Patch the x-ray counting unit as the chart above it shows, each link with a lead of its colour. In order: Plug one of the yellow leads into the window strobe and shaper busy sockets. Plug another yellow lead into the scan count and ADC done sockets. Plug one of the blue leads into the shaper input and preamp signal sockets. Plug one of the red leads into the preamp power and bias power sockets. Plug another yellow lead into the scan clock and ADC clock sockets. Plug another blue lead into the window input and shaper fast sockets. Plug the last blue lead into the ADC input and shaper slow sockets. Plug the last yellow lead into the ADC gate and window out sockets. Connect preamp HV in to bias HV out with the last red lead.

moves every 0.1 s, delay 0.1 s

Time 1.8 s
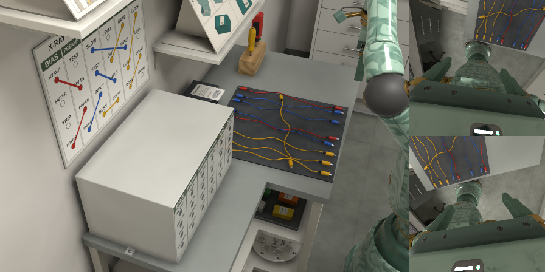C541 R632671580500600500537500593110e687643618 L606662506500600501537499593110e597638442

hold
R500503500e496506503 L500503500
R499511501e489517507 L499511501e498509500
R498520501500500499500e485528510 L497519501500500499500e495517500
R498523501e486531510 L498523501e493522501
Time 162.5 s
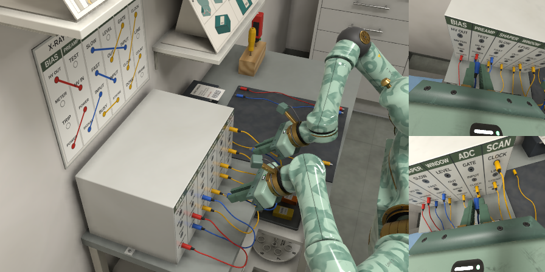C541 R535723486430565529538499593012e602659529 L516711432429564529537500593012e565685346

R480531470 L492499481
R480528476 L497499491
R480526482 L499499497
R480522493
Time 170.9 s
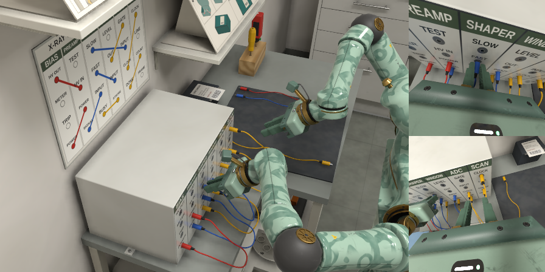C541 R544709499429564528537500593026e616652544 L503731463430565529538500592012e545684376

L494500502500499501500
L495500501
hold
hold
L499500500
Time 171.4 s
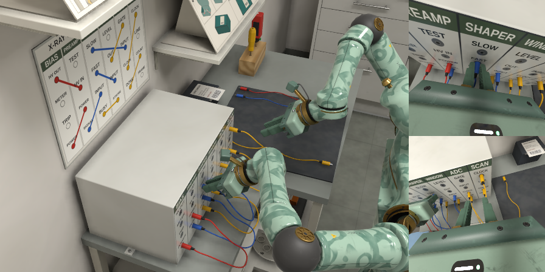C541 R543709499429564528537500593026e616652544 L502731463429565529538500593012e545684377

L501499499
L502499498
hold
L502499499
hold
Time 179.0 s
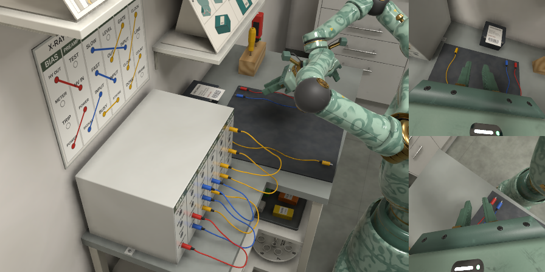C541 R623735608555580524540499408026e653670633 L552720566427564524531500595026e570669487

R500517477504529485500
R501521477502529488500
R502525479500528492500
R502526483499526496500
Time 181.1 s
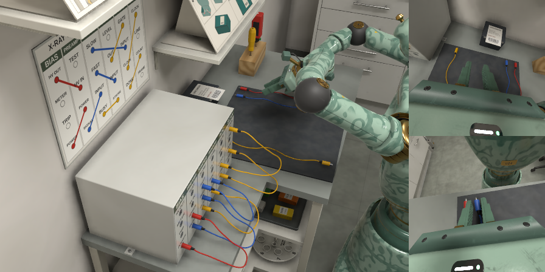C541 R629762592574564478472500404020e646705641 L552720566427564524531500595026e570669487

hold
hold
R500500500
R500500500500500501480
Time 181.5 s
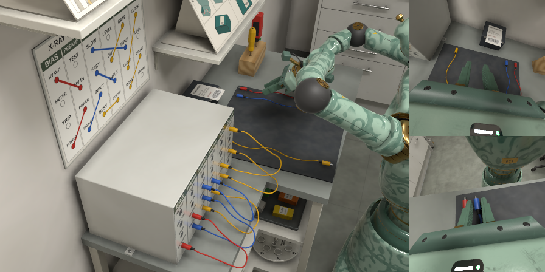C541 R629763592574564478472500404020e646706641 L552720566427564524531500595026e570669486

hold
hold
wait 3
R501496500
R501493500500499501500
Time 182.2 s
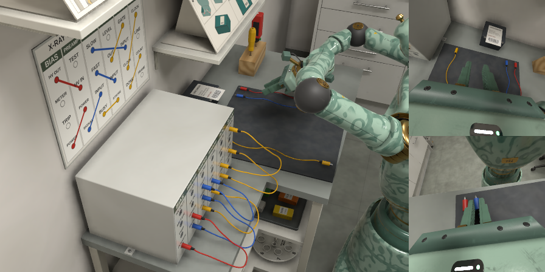C541 R629763592573564478472500404011e647706641 L552720566427564524531500595026e570669487

R500488500501496504500
R499486500502493508500
R497488501503489515500
R496490502504485521500 L501500500
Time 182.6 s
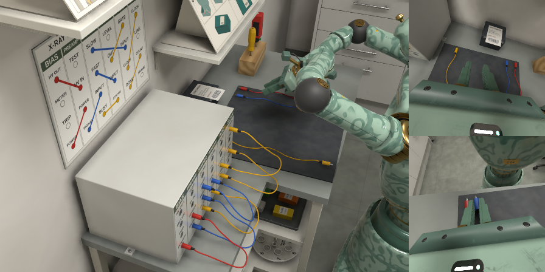C541 R628758592569571484478500402011e648700641 L552720566427564524531500595026e570669487

R495493503503481525500 L500502505
R494495503501480526500 L498504511
R494496503499480527500e517490513 L496509521
R493496503497480527500e521496517 L494513531
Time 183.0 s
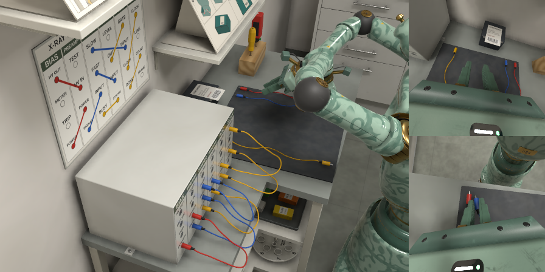C541 R626756593541591502506500400011e653693645 L551721569427564524531500595026e570671491

R493496504495479527500 L492517540
R493495503493480526500 L490518545
R494496502492482523500 L490519547
R495496502492484520500 L491520547
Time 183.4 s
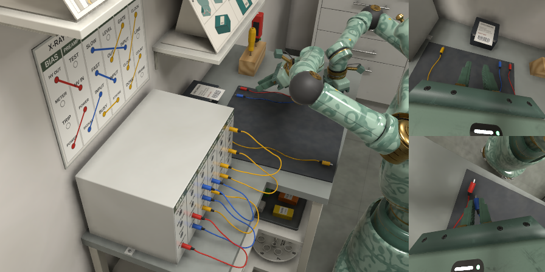C541 R623754594503600501535500406012e664694654 L547729586427565523530500595026e570677509

R496497502494489514500 L491521546
R498498501495493509500 L491522545e512518540
R499499500497496504500 L492523540
L493525535
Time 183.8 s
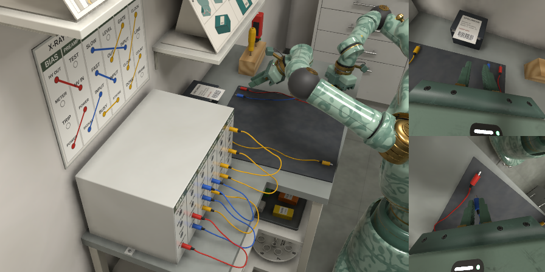C541 R621753595485599491549500413012e672697658 L543738605427565523530500595026e574685526

L495527527
L496525520
L498518513
L499511507
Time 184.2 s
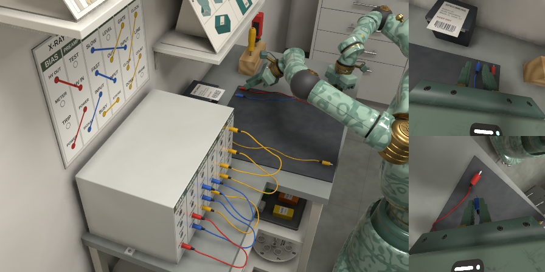C541 R621753595485598491549500413012e672697658 L540748615427565523530500595026e577693533

L500505503
hold
hold
L500499499500501500500
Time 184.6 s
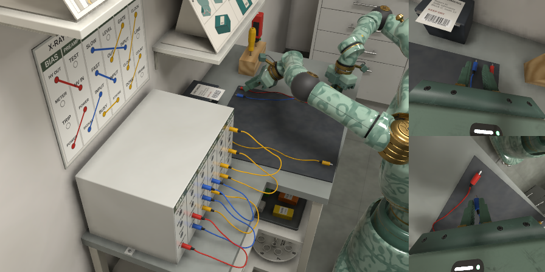C541 R621753595485598491549500413012e672697658 L540751617427565523531500595026e578696535

hold
hold
hold
L498503501
L495507501500501500500
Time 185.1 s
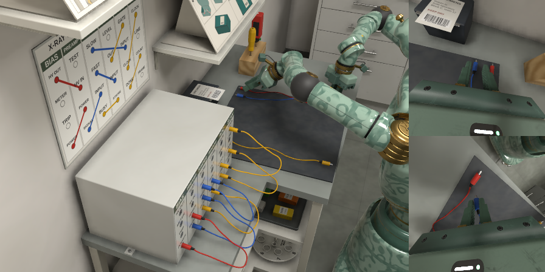C541 R621753595485598491549500413012e672697658 L540751617427565524531500595026e578696535

L492514502500502500500
L490518502500503500500
L491519502
L495517501
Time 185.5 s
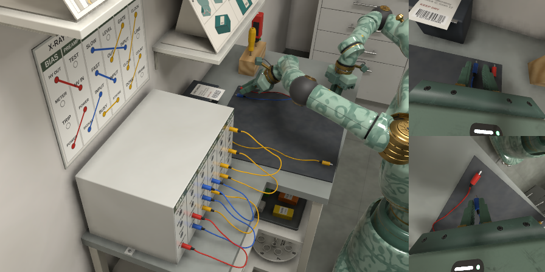C541 R621753595485598491549500413012e672697658 L536758618428565526534500594026e577701535

L499513501
L500507500
hold
hold
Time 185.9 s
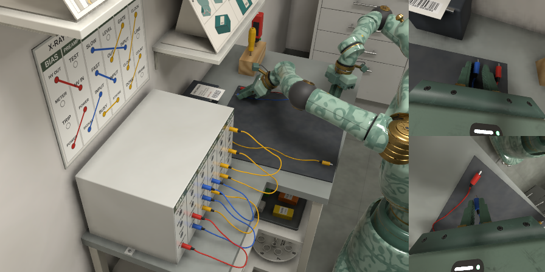C541 R621753595485598491549500413012e672697658 L535762618428565526534500594026e577704536

L501501500500501500500
L501501500500501500474
L500501500500500500500
hold
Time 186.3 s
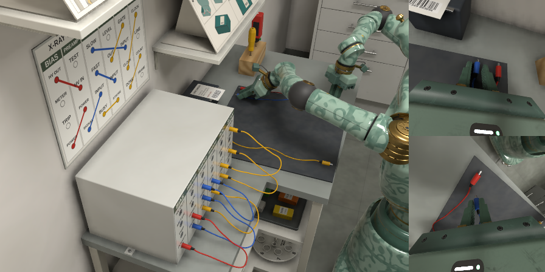C541 R621753595485598491549500413012e672697658 L535762618428564527535500594012e577704536

hold
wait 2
L501495499
L503488498
R499497500501497499500 L505475498
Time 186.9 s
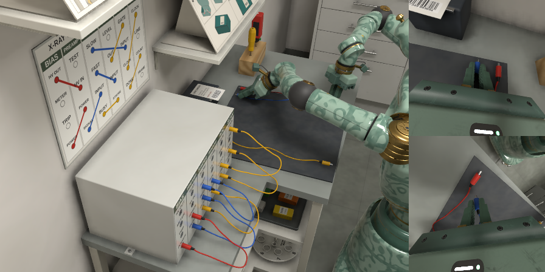C541 R621753595485598491549499413012e672697658 L535761618428564527535500594012e577702535

R499494500502493497500 L507464497
R500490501504487495500 L509456496
R502487503506482493500 L510451495
R505483505508477491500 L511449493
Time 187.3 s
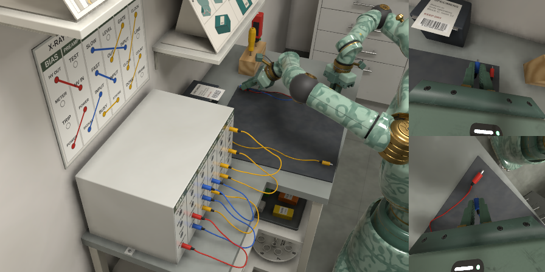C541 R621750596491599493561500420012e669692656 L538746617428564527535500594012e577690532

R507480506510474490500 L511453489e500473487
R507479506512472491500 L511462482500501500500e496474478
R506479505512472492500 L512470474500503500500
R505479505513472493500 L512478466500503500500
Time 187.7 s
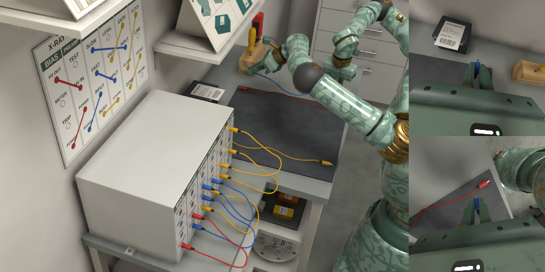C541 R623744598503600505583500444012e666683651 L542730613428564528536500593012e577682527

R502479505514472494500 L513484461499503499500
R497479504515471496500 L513487458499504499500
R492479503515471498500 L512488457500505500500
R486479502514472499500 L512488458500504500500
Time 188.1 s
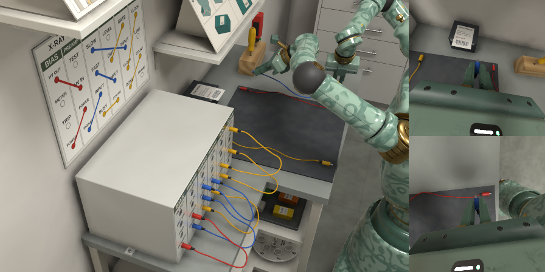C541 R623734601504596529599500487012e663667640 L549722596430564532542500591012e572671507

R481479501514472501500 L513488458499504499500
R475479500515472502500 L513488458499504499500
R471479500515472504500 L513488457500504500500e498497454
R467479499514472506500 L513488457500504500500
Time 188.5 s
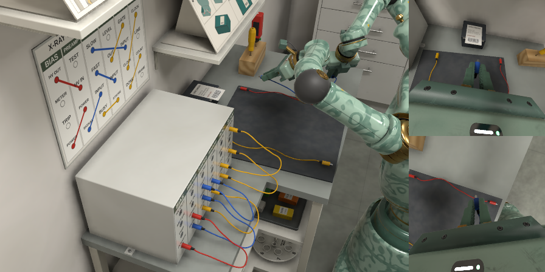C541 R614725601487587547596500527012e663657630 L554716578433564537548500588012e571668488

R464479498513472507500 L513488458499504499500
R463479497512472508500 L512489463499503499500
R464479497511472509500 L510491468499503500500
R469481498509474509500 L507494477500502500500
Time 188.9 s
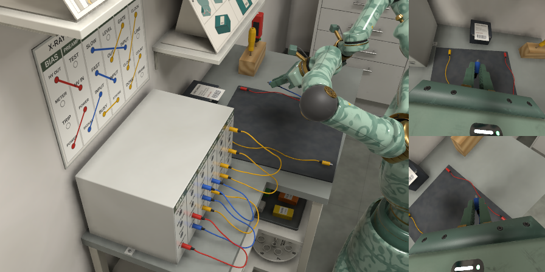C541 R599717600459575551578500563012e664654626 L559712562435564541553500585012e573668471

R475484499507478509500 L505496485500501499500
R484488500505484507500 L502498493
R491492500503490505500 L501499498
hold
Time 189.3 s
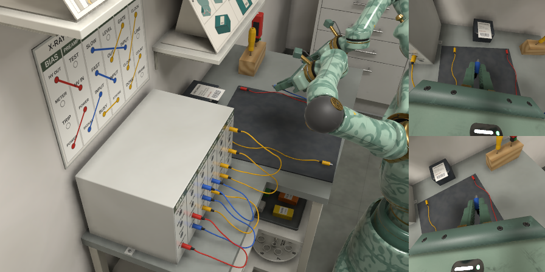C541 R590711600438565543557499582012e667654630 L561710557436564542554500584012e574669466

R499499499500498501500
hold
hold
hold
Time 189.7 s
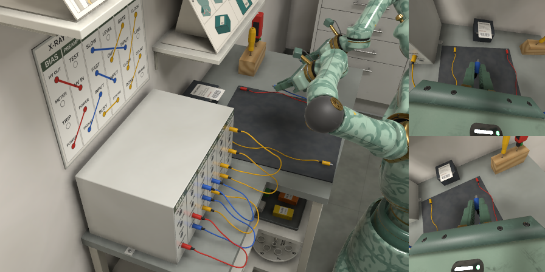C541 R589710600436564542554500584012e668654631 L561710557436564542554500584012e574669466

B500504502
B499512505
L499500498500501500500 B498522508
B496531512
R500499498 B496538515
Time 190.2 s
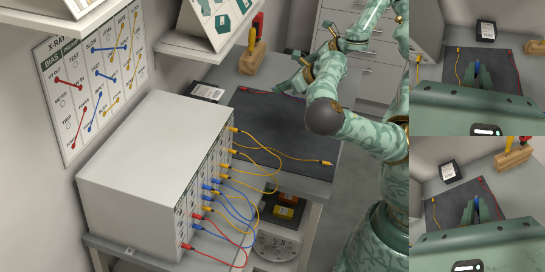C541 R585711593435564540553500585012e661655623 L557711549435565541553500585012e571669456

L501499498 B495544517
B494550519
B494555521
B494557522
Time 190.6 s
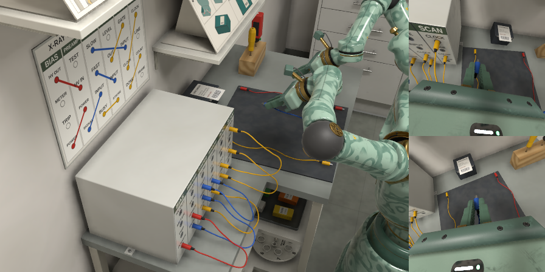C541 R573711570433564537549500587012e647655602 L548710525433565537549500587012e566669431

B493557523
B493558522
B494555521
B494551520
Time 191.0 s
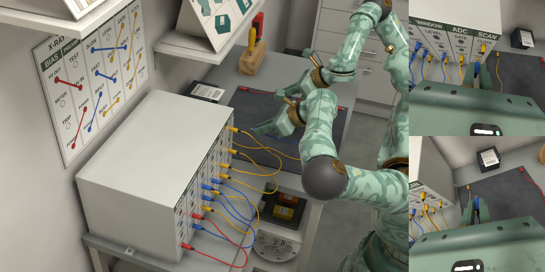C541 R559710540431564533543500590012e632654578 L537710493431564533543500590012e562669401

B495546518
B496540515
B497531512
B497524510
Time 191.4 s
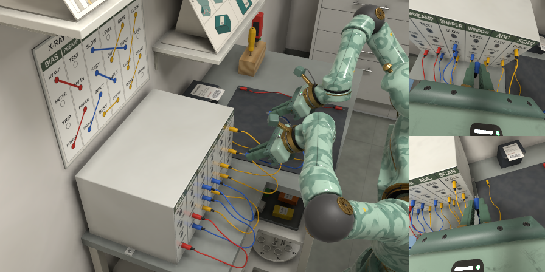C541 R551710518429564530539500592012e623654563 L531711471430564530539500592012e560669384

B498514506
hold
hold
hold
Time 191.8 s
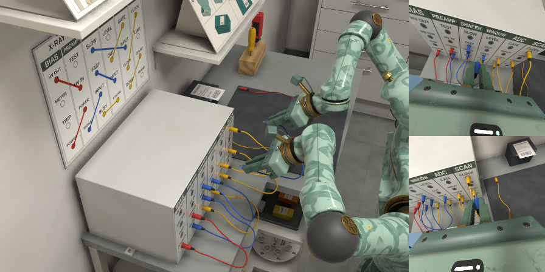C541 R548710510429564529537500593012e620654556 L529710462429564529538500593012e560669375

hold
hold
hold
hold
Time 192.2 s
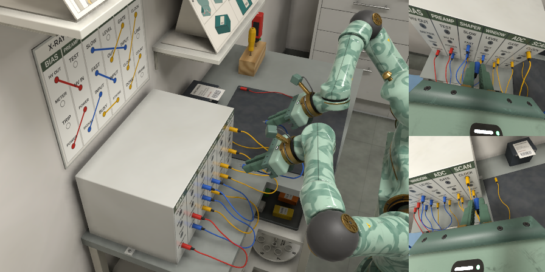C541 R548710510429564528537500593012e620654556 L529710462429565529538500593012e560669376

hold
hold
R498502496 L498499495
R494505491 L496499489
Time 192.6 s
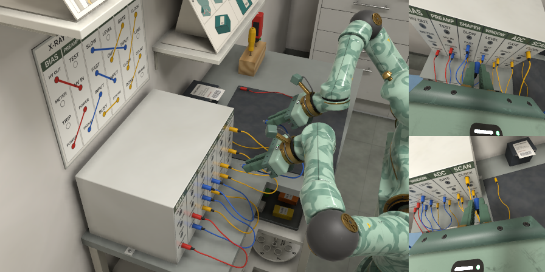C541 R548710510429564528537500593012e620654556 L529710462429565529538500593012e560669376

R488511482 L491499478
R484516474 L487499470
R479520468 L485498466500499500500
R477521466 L486498468
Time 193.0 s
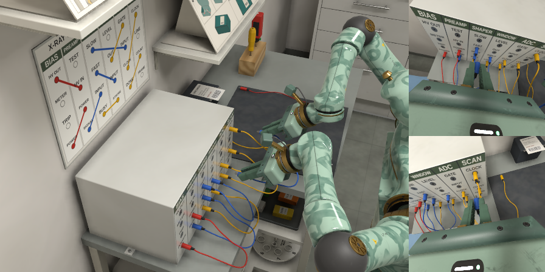C541 R543716502429564529537500593012e613656549 L525710453429565529538500593012e562674367

R476522471 L490498475e508520478
R476521479 L494499484e504516486
R477520491 L497500492e501509495
R478518500 L499499498
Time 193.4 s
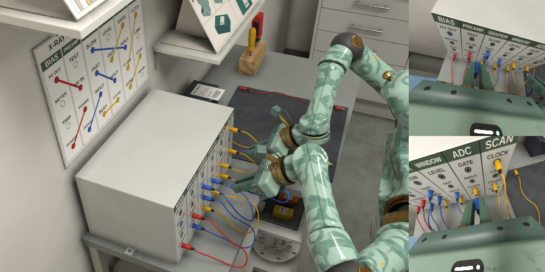C541 R531726491429564529538500593012e601664535 L521710443429564528537500593012e566683357

R480515504
R483512506
R488508505500500500500
R493505504
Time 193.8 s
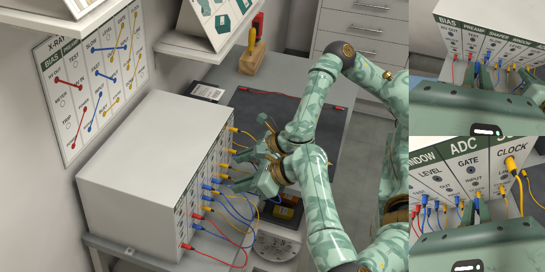C541 R524732493429564529537500593012e598669535 L521710443429564528537500593012e566683357

hold
R500500500
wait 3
R498499501
R496498502
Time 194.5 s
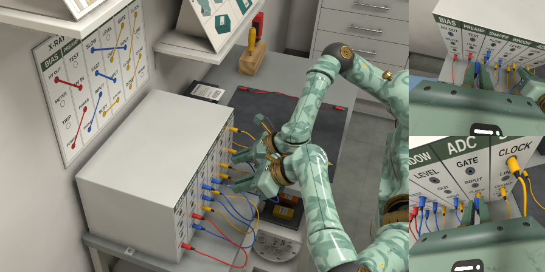C541 R523732494429564529537500593012e597670535 L521710443429564528537500593012e566683357

R493498504500500501500
R491497506
R491498506
R491499505
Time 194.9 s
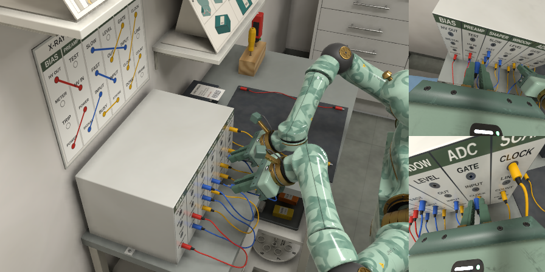C541 R520732495429564529537500593012e597671535 L521710443429564528537500593012e566683357

R492499504
R492499503
R492500503
R491500503
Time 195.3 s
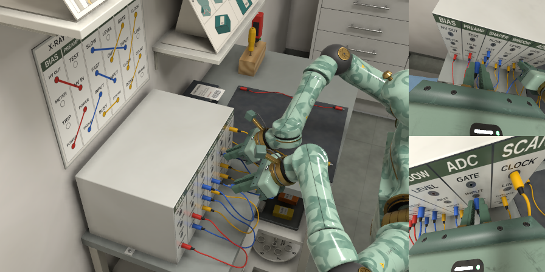C541 R517732497429564529538500593012e596672536 L521710443429564528537500593012e566683357

R491500503
R491500503
hold
R495500502
